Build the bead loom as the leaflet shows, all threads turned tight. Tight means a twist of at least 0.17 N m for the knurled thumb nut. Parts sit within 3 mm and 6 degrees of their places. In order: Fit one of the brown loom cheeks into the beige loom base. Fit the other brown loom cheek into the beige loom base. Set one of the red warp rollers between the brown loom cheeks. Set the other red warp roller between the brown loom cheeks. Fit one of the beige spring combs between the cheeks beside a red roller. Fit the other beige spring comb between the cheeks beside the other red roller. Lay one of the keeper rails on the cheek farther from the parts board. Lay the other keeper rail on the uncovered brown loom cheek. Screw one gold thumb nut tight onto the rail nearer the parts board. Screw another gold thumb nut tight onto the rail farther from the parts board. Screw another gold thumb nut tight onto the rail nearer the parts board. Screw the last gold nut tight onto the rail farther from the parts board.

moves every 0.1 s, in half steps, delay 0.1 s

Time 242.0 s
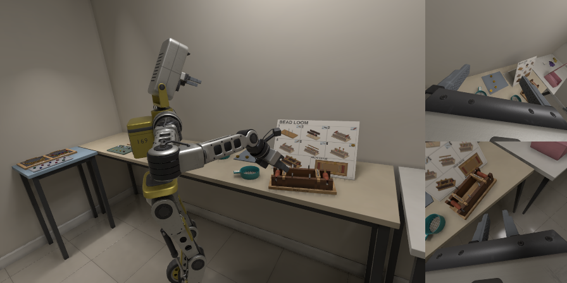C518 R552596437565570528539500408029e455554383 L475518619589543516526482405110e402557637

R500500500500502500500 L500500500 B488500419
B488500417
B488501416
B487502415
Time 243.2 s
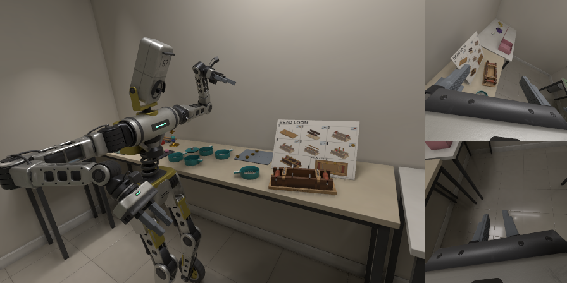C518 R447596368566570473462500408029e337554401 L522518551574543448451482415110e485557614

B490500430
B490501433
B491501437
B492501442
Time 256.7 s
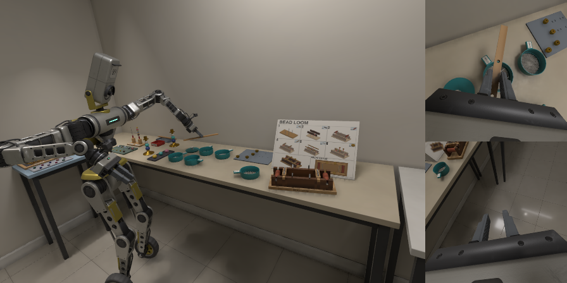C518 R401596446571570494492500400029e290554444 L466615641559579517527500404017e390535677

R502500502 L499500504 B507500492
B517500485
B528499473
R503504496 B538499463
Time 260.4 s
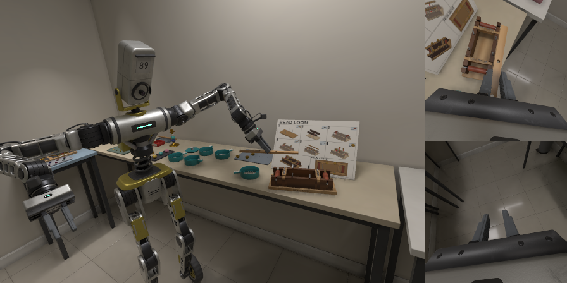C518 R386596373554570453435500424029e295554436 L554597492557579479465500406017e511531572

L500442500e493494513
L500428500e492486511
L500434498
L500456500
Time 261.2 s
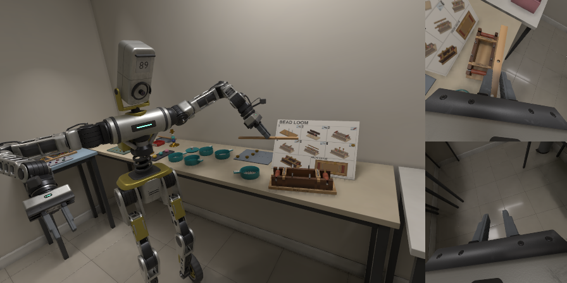C518 R386596373554570453435500424029e295554436 L553580492557579479465500406017e509527574

L502500500
L503498505
L506496511500498500500
L510494520500496500500
L516492530500494500500e494508519
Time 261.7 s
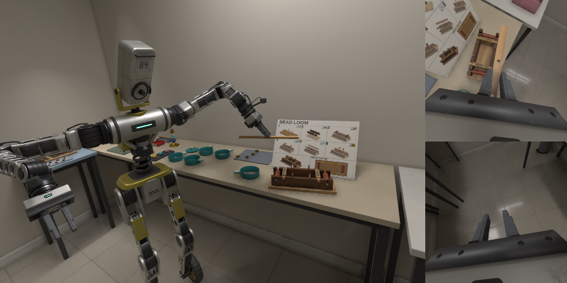C518 R386596373554570453435500424029e295554436 L555579494557579480466500406017e508529576

L519492537500492500500e491506523
L520492541500490498500e490510527
L521492545500490498500e490514529
L521496549500490500500e489520533
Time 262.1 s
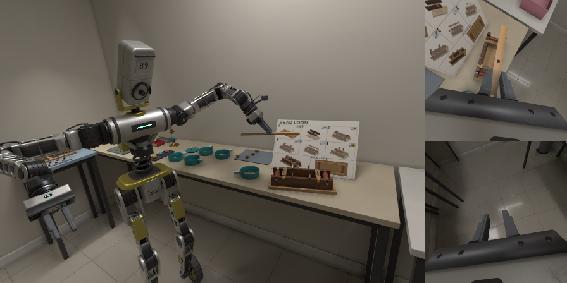C518 R386596373554570453435500424029e295554436 L559577502559579483472500404017e507530580

L519498549500490500500e489522534
L517504548500492498500e492532529
L514508544500492498500e492536529
L507514536500494498500e496542522
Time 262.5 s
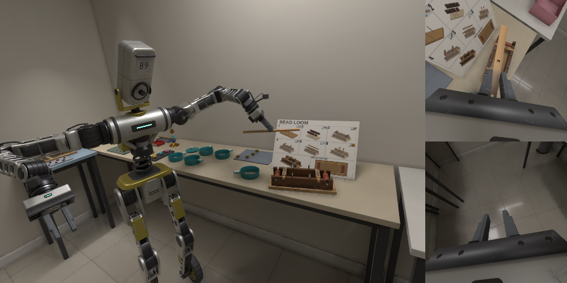C518 R386596373554570453435500424029e295554436 L563578513561578487479500402017e504538588

L503518523e498552518
L500520510
L501514506
Re498500500 L500506502e507570495
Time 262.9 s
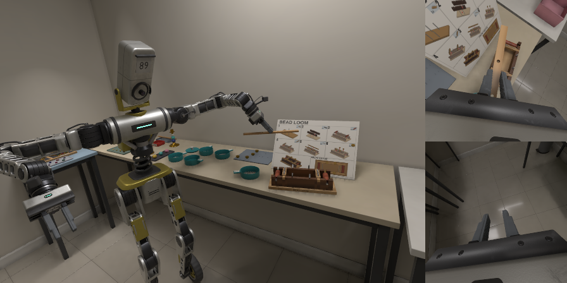C518 R386596373554570453435500424029e295554436 L563581517561578488480500402017e504546590

L496506491500502500500
L492510478500506498500e508534489
L490512471500508498500e506512493
L487506465498510498500e509516484
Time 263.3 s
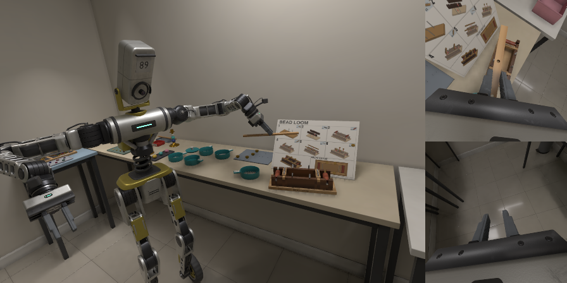C518 R386596373554570453435500424029e295555436 L562583513561577485476501403017e506558588

L484504458498514500500e511524478
L483500454498514500500e514522470
L483496452500514500500e514522470
L483490454500514500500e515516466
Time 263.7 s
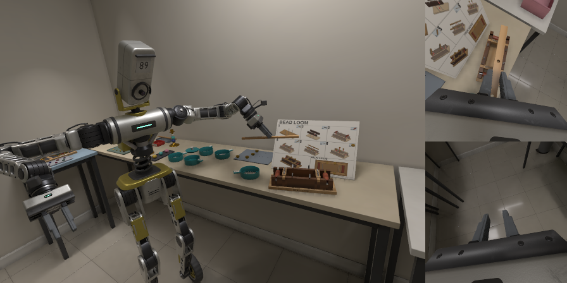C518 R386596373554570453435500424029e295555436 L558583503560577479466500406017e509563582

L485490456500512500500e515508468
Re502494502 L484490460498512498500e512504472
L486488467498510498500e508504479
L487488473500508500500e508500479
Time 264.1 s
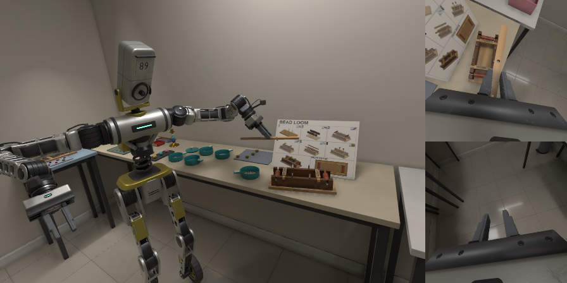C518 R386596373554570453435500424029e295554436 L555581494559576473458500409017e512565576

L492490480500506500500
L495494487500504500500
L497498493
hold
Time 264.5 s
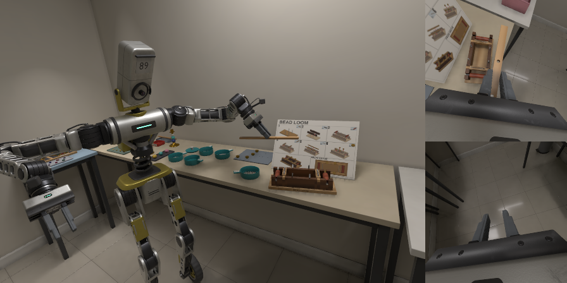C518 R386596373554570453435500424029e295554436 L554579491558577471455500411017e513565573

hold
L513518495
L529540490500498502500
L549568481500494502500
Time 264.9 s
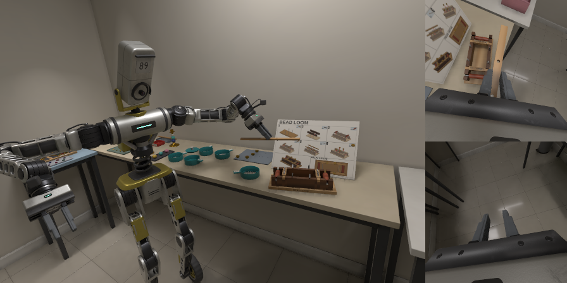C518 R386596373554570453435500424029e295554436 L555582490557577471455500410017e513565573

L564584476500492502500
L569592473502494502500
L569592473502494500500
L569594473500492500500
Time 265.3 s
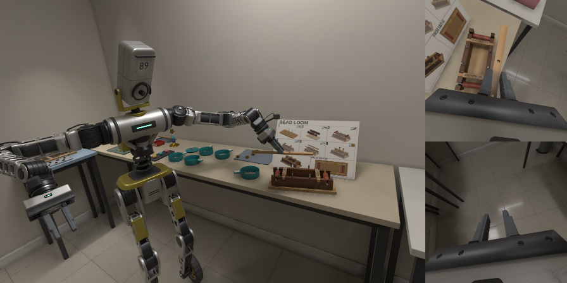C518 R386596373554570453435500424029e295554436 L571603485557578475461500408017e513574564

L566590475500492500500
L553572480500494500500
L538550485500496500500
L520524494
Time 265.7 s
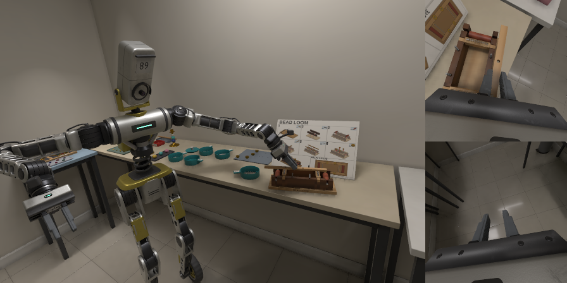C518 R386596373554570453435500424029e295554436 L583619480558579478465500406017e513580554

L507506497
hold
hold
hold
L519500508
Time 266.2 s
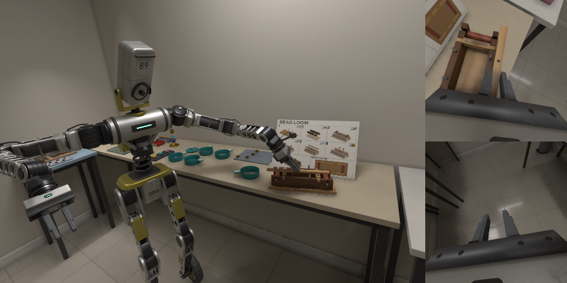C518 R386596373554570453435500424029e295554436 L583620480558579478465500406017e513580553

L534502515502500500500
L530512514
L519518508
L507516504
